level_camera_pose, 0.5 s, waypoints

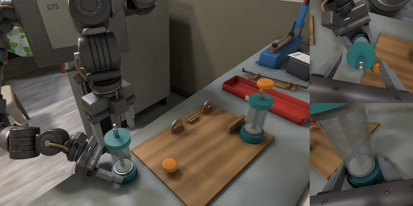R -119 516 411, 91 39 -16, -17 0 -98, 67. L -116 373 410, 0 100 0, 73 0 69, 80. Camera 544, -3 58 81, 100 5 0
R470629353591539484483500402067 L471593353500600500573500569080

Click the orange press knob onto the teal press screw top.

R470629353591539484482500402061 L479592355495598480519520596062
